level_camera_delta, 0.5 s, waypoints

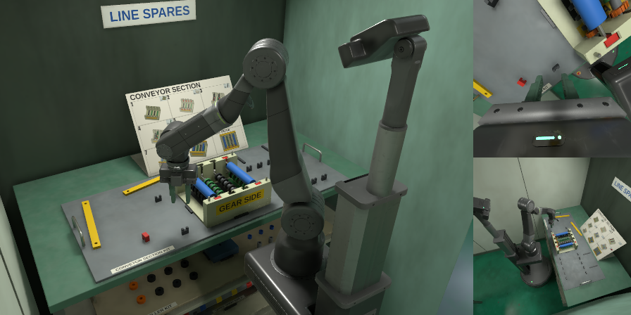R -168 735 1045, 1 100 0, 100 -1 -7, 36. Base. Camera 873, 1 49 87, 100 -1 0

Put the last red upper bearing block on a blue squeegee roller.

R409547460500568501500
